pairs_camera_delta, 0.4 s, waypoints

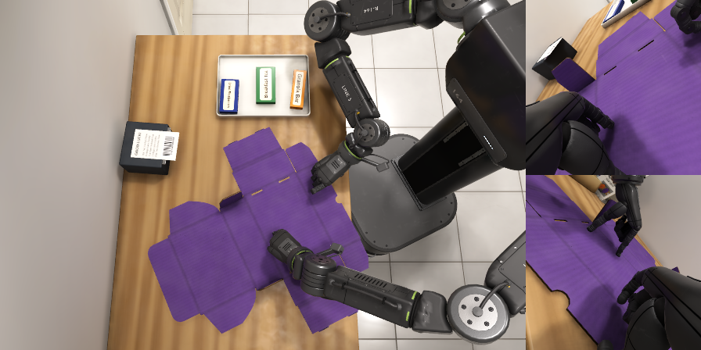R 159 27 1076, -16 38 91, -78 52 -35, 28, tips 12 12 90, 13 68 91, 5 37 62, -8 34 56, -18 33 50. L 57 176 1032, 0 26 97, 69 70 -18, 49, tips 13 4 105, 12 -77 107, 5 -38 53, -8 -36 47, -18 -35 43. Base. Camera 1056, 0 -26 -96

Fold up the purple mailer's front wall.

R: position x=-3 y=+4 z=+8 rotation rx=+0.0 ry=+0.1 rz=+0.0 grip=+1 thumb thumb_x=+1 thumb_y=-1 thumb_z=+0 index index_x=+0 index_y=+1 index_z=+0 middle middle_x=+0 middle_y=+0 middle_z=+0 ring ring_x=+0 ring_y=+0 ring_z=+0 little little_x=+1 little_y=-1 little_z=-1 | L: position x=+2 y=+3 z=+7 rotation rx=-0.1 ry=+0.2 rz=+0.0 grip=-15 thumb thumb_x=+1 thumb_y=-11 thumb_z=+2 index index_x=+1 index_y=+6 index_z=+1 middle middle_x=+0 middle_y=+0 middle_z=+0 ring ring_x=+0 ring_y=+0 ring_z=+0 little little_x=+0 little_y=+0 little_z=+0
